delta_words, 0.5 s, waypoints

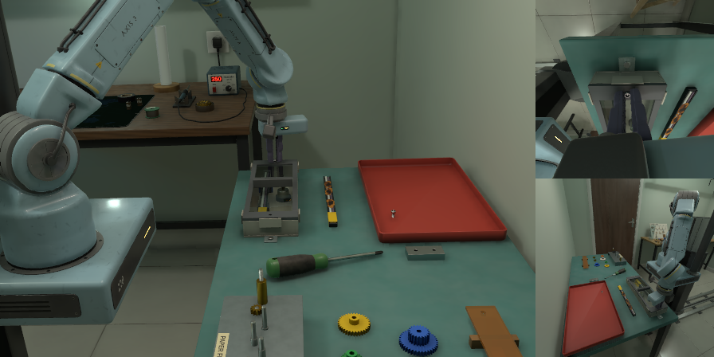R -8 444 1237, 0 100 -1, 99 0 16, 8. Base. Camera 498, -2 37 93, 100 5 0

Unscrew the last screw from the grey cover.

R right 5 near 2 ccw 68 tipleft 1 close 7 B500500500
